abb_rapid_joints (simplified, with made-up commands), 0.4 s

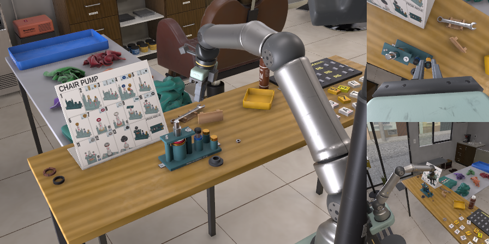R joints 0 37 -4 68 10 65 -37, 695 -7 190, 18 10 -98, 50 -87 0, 18. Torso joints 505. Base. Camera -422 676 861, 76 -41 -51, -51 -86 -6
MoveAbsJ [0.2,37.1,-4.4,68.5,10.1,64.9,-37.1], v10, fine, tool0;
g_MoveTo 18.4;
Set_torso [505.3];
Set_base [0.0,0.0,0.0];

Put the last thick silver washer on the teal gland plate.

MoveAbsJ [-4.8,34.3,1.0,70.3,7.8,66.7,-45.0], v300, fine, tool0;
g_MoveTo 0.0;
Set_base [0.0,0.2,0.0];
